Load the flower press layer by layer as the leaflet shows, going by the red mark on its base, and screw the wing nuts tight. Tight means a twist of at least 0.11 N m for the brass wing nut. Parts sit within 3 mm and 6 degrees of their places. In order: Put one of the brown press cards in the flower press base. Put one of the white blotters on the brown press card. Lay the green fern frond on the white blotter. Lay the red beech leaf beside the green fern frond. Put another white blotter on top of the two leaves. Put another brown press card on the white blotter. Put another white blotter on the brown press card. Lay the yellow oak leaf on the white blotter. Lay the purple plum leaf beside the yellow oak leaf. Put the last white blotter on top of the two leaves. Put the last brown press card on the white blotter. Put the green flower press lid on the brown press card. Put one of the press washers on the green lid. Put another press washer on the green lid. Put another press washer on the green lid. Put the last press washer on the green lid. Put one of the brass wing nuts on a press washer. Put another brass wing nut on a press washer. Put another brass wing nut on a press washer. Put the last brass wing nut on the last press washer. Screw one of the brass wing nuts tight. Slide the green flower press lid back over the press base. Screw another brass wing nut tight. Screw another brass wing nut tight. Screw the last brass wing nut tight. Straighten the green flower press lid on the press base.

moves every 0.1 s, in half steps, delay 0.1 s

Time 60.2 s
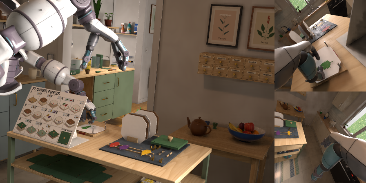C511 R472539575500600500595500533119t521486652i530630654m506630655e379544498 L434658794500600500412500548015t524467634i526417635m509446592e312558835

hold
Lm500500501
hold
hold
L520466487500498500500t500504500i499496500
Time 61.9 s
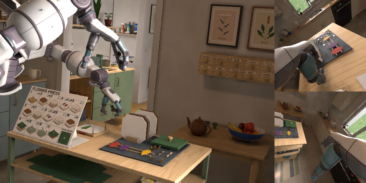C511 R473539575500600500595500533119t521486652i530630654m506630655e379544498 L476637756499600500411499546029t524476635i524407636m509446593e362547831

L529524408e574510474
L520536410e573520471
L520542412e572528469
L517554420e567538470
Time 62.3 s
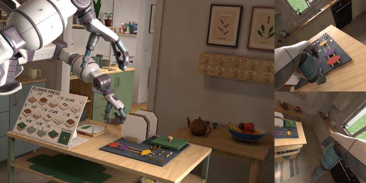C511 R472539575501600500595500533119t521486652i530630654m506630655e379544498 L480644739499600499411500546029t524476635i524407636m509446593e379551825

L515562434e558546471
L509566455e540548478
L505562474e523544484
L500556492e511538491
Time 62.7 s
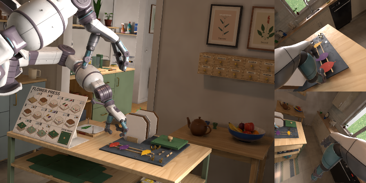C511 R473539575500600500595500533119t521486652i530630654m506630655e379544498 L483657728499600499411500546029t524476635i524407636m508446593e389560820

L498548499e504532495
L498528501e501520498
hold
hold
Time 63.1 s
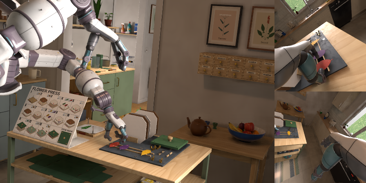C511 R473539575500600500595500533119t521486652i530630654m506630655e379544498 L483664728500600499411500546029t524476635i524407636m509446593e390564819

hold
hold
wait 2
L500512500500498500500
L498522501500496500500
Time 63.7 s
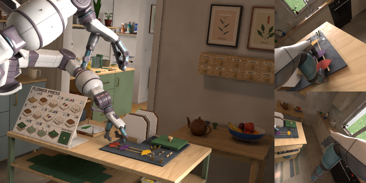C511 R473539575501600500595500533119t521486652i530630654m506630655e379544498 L483664728500600499411500546029t524476635i524407636m509446593e390565819

L498524501
L500518500
L501510498
hold
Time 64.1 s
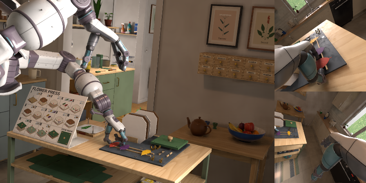C511 R473539575501600500595500533119t521486652i530630654m506630655e379544498 L482668728500600499410500544029t524476635i524407636m509446593e390568819

L500500500
hold
Lt500499499i500501499
Lt500496499i501504499
hold
Lt500496499i501504499
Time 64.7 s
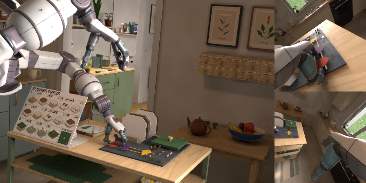C511 R473539575500600500595500533119t521486652i530630654m506630655e379544498 L482669728500600499410500544025t524473634i525410635m508446593e390568819

Lt500496500i501505500
Lt500501500i500501500
Lt500499499i500502499m500500498
Lt500498499i500502499m500501496
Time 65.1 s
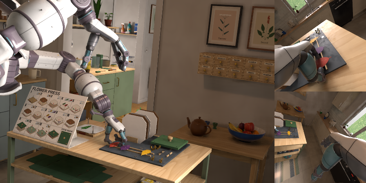C511 R473539575501600500595500533119t521486652i530630654m506630655e379544498 L482668728500600499410500544023t524473634i525412635m509446593e390568819

Lt500496499i500503499
Lm500500496
Li500503499m500500496
Lm500500496
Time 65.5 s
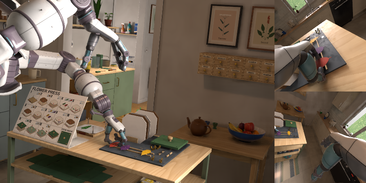C511 R472539575501600500595500533119t521486652i530630654m506630655e379544498 L482668728500600499410500544021t524471633i525413634m509446587e390568819

Li500503500m500500496
hold
L500498500t500497500m500499497
L500492500
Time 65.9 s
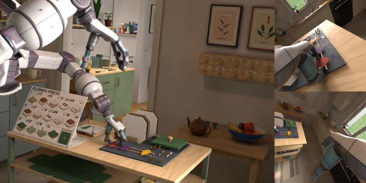C511 R473539575500600500595500533119t521486652i530630654m506630655e379544498 L482668728500600499410500544020t524470633i525414635m509446583e390568819

L500480500
L499464502t501496499i501503499m500499498e497472503
L494438507e489456509
L485416510e476444518
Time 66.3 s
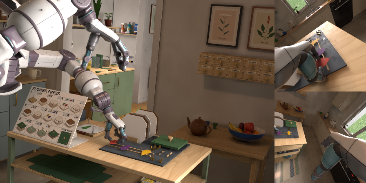C511 R473539575501600500595500533119t521486652i530630654m506630655e379544498 L482660728500600499410501544020t524470633i526414635m509445581e388562820

L467414521
L452420534499502502500
L439432545
L429446550e410466536
